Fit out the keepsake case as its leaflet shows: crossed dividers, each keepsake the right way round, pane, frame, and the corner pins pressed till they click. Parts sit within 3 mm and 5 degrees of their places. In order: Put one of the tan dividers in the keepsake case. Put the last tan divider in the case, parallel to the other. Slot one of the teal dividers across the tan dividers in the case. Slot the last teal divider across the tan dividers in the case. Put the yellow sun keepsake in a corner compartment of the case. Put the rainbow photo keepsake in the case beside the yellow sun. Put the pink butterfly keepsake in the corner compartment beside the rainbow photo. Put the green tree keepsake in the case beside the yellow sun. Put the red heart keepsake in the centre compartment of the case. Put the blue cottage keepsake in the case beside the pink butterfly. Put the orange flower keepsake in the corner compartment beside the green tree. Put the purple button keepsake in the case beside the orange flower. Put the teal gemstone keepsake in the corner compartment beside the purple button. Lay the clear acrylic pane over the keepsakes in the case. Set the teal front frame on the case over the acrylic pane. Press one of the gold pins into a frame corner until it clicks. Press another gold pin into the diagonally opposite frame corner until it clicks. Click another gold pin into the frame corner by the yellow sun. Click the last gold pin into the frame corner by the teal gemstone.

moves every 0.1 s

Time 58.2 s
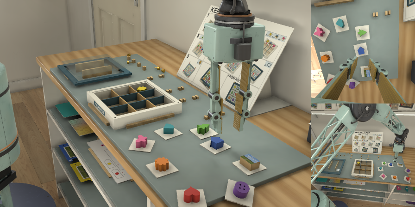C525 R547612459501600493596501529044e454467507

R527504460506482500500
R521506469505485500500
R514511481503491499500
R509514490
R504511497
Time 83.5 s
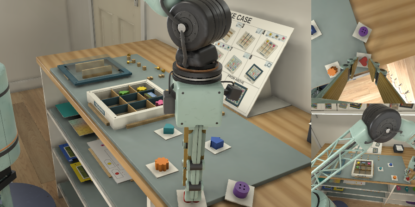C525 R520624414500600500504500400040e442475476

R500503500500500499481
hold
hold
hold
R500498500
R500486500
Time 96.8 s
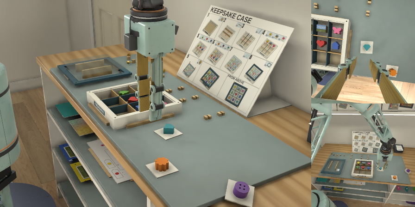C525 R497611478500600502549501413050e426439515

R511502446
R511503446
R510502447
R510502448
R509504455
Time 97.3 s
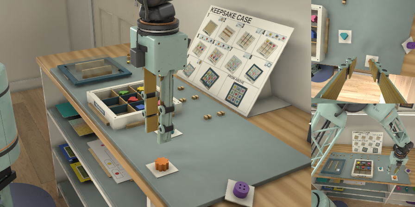C525 R503612451500600502549502413050e429447500

R508506464
R505510478
R502512488
R500510496
hold
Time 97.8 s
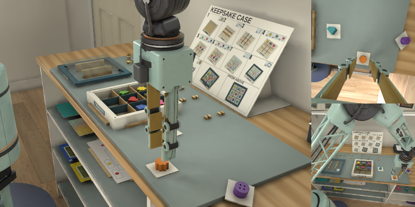C525 R504617442500600501549501413050e432453493

hold
hold
R501508500500500500493
R501516500
R500519500
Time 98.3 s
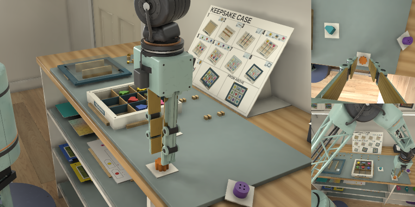C525 R504620442500600500549500413044e433455492

R499514501
R500508500
R500504500
R500500500
R500499500500500500481
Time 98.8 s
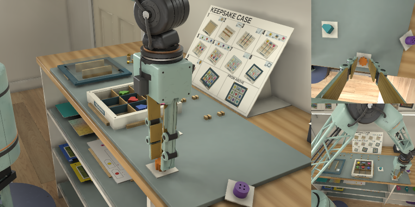C525 R504624443500600500549500413043e435457491

R500500500
hold
hold
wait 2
R500498500
R500486500
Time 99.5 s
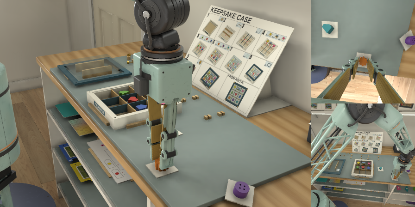C525 R504624443500600500549500413033e435457491

R500473501
R497466505
R495470511
R489481523
R483492535
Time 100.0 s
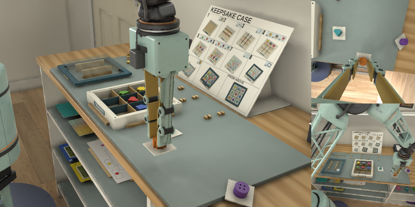C525 R502610448501600500549500413033e428447498

R479498545
R477499549
R476500550
R476500550
R476499551
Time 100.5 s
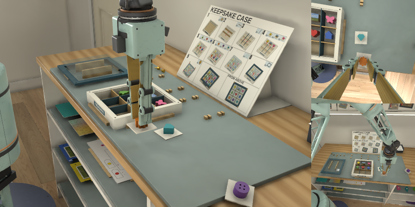C525 R490610473501600498549498413033e421436512

R476500550
R476500550
R476500550
R476500550
R476501551
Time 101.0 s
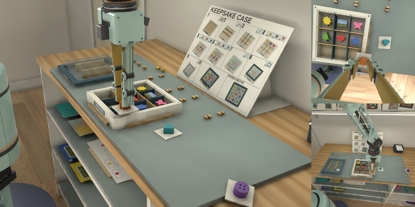C525 R477610499501600498549498413033e414428527

R476500551
R476500550
R476500550502501501500
R477501548
R481501541
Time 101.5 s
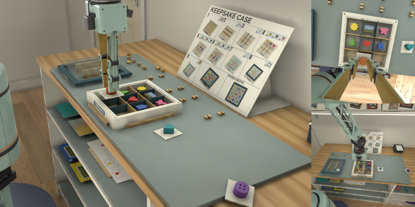C525 R465610525501600498548497412033e407422541

R485504532
R491509521
R495512511
R499509503
hold
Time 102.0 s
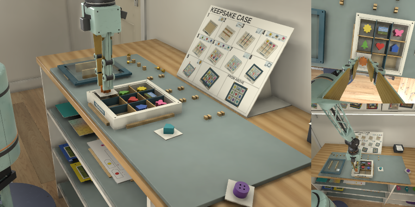C525 R460613535500600499548499412033e409423545

R500500500
hold
hold
hold
R500505500500499500500
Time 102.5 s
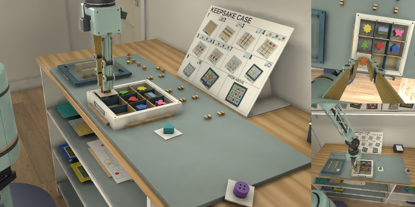C525 R460614535500600500548500412033e409423545

R500510500
R500514500
R500515501
R500515500
R500513500
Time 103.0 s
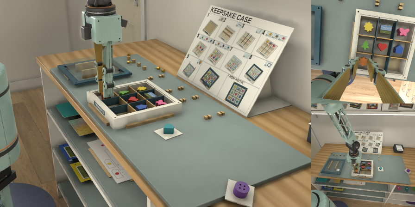C525 R460621535500600500549500413033e417427544

R500507500
R500503500500500500510
R500501500500500500503
R500499500
R500491500
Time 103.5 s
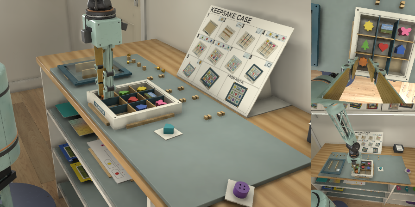C525 R460622535500600500549500413036e418428543

R500481500
R501473498
R505473494
R511481485500502501500
R518491476501505502511
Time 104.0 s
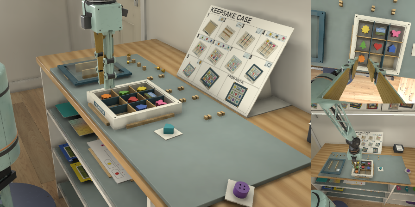C525 R462611533500600500548500412036e408422544

R527499465501507503500
R531501457501508503500
R534502454500509502500
R534502454499509502500
R535502454499509502500
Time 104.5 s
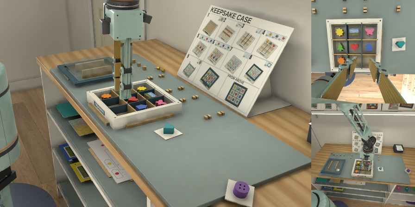C525 R478610512495600503535505406047e418429531

R534502453499509502500
R534502454499509501500
R535502455499508501500
R534502454500508501500
R534502454500509501500
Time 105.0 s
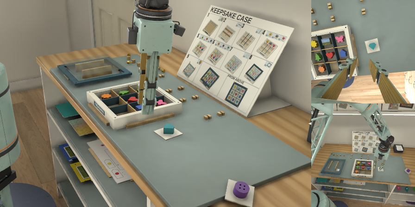C525 R496611488491599507519508402047e430441516

R534503453499509501500
R534503454499509501500
R534503455500508500500
R535502455500508500500
R535502454500509500500
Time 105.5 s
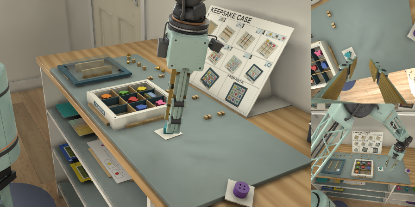C525 R513612463488599511503511401047e441457501

R534503454500509500500
R534503454500509500500
R535503455500508500500
R535503454501508500500
R534504454501509500500
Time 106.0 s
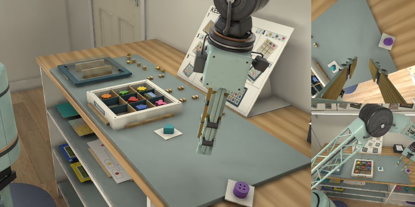C525 R530612442487598515489513402047e453480485

R532504458501508500500
R529503462500507500500
R526503466500507500500
R523505470500507500500
R518510477500505499500
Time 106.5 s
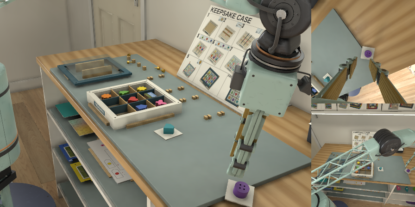C525 R546613420487597519473515405047e462510471

R511514486
R506513494
hold
R501501500
hold
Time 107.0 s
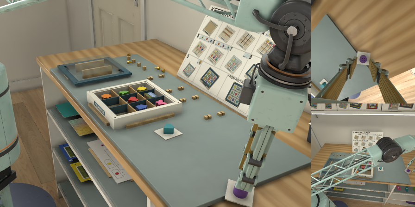C525 R549617416488597520472516405047e464520468

hold
R499508501500500500493
R498516503
R498519503
R498513503500500499500
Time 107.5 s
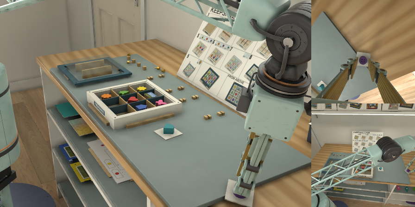C525 R548623417488597520472516405040e464519468

R499507501
hold
R501500500
hold
R500500500500500500481
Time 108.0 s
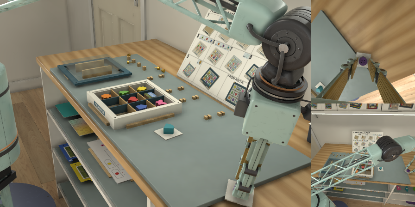C525 R548624418489597520472516405040e464518468

hold
R500500500
hold
hold
hold
R500492500
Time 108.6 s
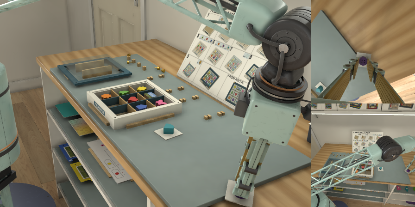C525 R548624418489597520472516405030e464518468

R500478500
R498467503
R494467507
R489476514500502500500
R483487522499505500500
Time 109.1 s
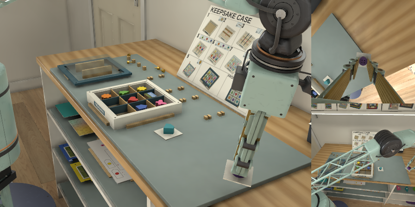C525 R545611421489597520471516406030e460506471

R479495527498507500500
R475497533498508500500
R471497537498509499500
R468498541498509499500
R466498543498509500500
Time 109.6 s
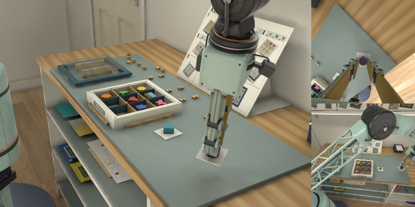C525 R532610438495598517457513411030e448475484

R465498545498509501500
R465498546498509501500
R465498546498510501500
R465499546498510501500
R465498546499509501500
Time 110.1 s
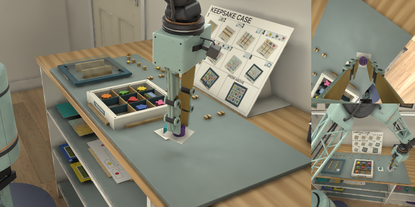C525 R513610462499599512442509419030e435452500

R465499546499509502500
R466499546499510502500
R466499546498510502500
R465499545498509501500
R465499545499509502500
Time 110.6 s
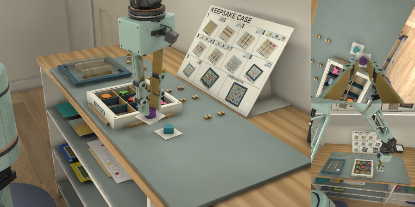C525 R494610487502600506428506431030e423437516

R465499546499510502500
R465500546499510502500
R465500545498510502500
R466500545499509502500
R470500540499508502500
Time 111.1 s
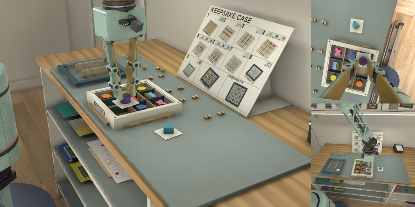C525 R478610508502600501417502444030e413427532

R476502532500507502500
R484506521501505502500
R491512512
R497511505
R499506501501500501500
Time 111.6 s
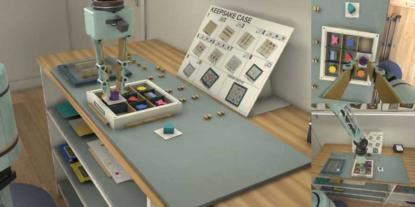C525 R468614521500600500413500451030e413425537

hold
hold
hold
R501504500
R501510500
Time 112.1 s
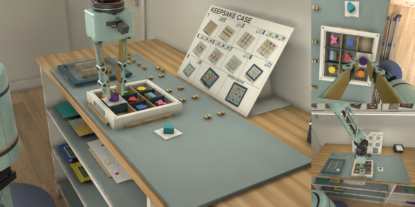C525 R468615521500600500413500451030e414426537

R500514500
R500515500
R500515500
R500514500
R500508500
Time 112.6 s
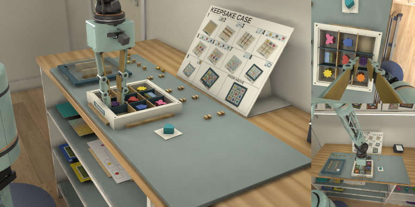C525 R468622521500600500413500451031e421430535

R500503500499500500510
R500502500500500500504
R500500500
R500490500
R501481500
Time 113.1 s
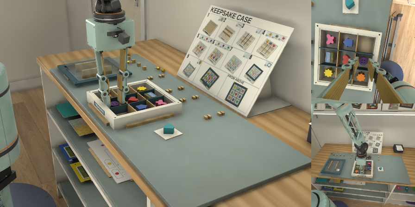C525 R468620521500600500413500451035e420430535

R502474498
R506474495
R514482487500499500500
R525491479500498500511
R535499470500498501500
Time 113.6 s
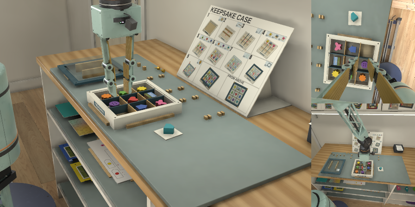C525 R476611515501600500414501450037e413426535

R541502465500497500500
R543504463499497500500
R543503463499498499500
R543503463499498499500
R541503463499497498500
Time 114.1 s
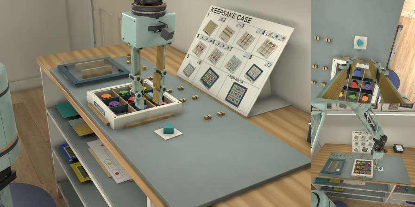C525 R498612495499600501416500446046e426436524

R537505468
R529506475498498498500
R519510484
R510513492
R504510497
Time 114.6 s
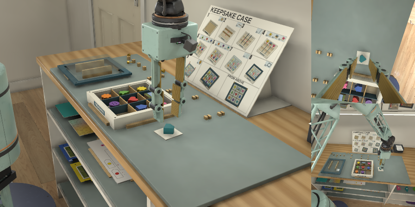C525 R509616486499600501417500444046e436445517

hold
hold
hold
R499509500500500499493
R499517500
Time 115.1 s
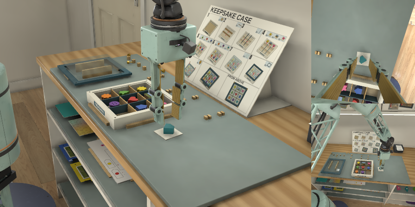C525 R509619486501600500417501444044e436445517

R500519500
R500514501
R500507500
R500503500
hold
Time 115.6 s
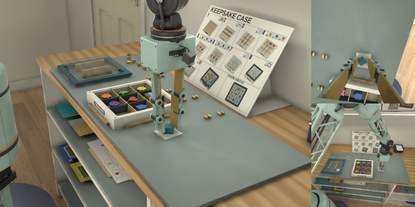C525 R509624486501600500417501444039e439449515

R500500500500500500481
hold
hold
hold
R500498500
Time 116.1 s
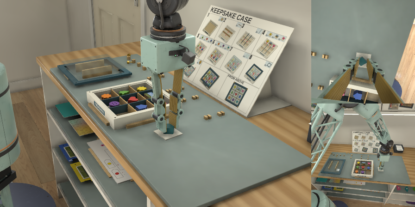C525 R509624486501600500417501444029e439448515

R500487500
R499474501
R496468502
R492470505
R482480512500501501500
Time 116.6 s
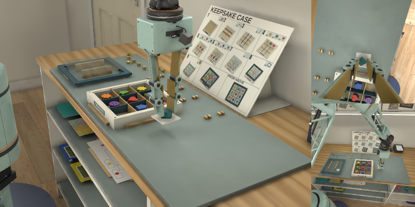C525 R506611487501600500417501444029e432442519

R472490518500502501500
R463498524500503501500
R457500527500504501500
R456500527501504501500
R458500526501503502500
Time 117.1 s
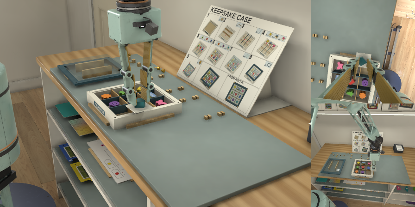C525 R486610500503600499414502449029e420431527

R464502522502503503500
R472504518501503502500
R484509510
R492512505501500502500
R497510501
